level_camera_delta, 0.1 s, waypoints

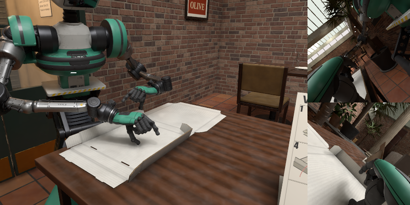R -26 366 732, 53 84 -12, 83 -54 -16, 46, tips 13 7 122, 15 91 125, 6 44 74, -10 40 66, -21 39 59. L -104 329 986, -51 76 -40, 60 64 47, 71, tips 16 12 123, 15 -105 124, 6 -44 74, -10 -40 66, -22 -39 59. Base. Camera 1182, 0 30 95, 100 0 0

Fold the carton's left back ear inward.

R500513500500499500514t502486499m500500500r500500500l500500501 L510497479502491498499t499500500i500501500m500500500r500500500l500500500 B500500500
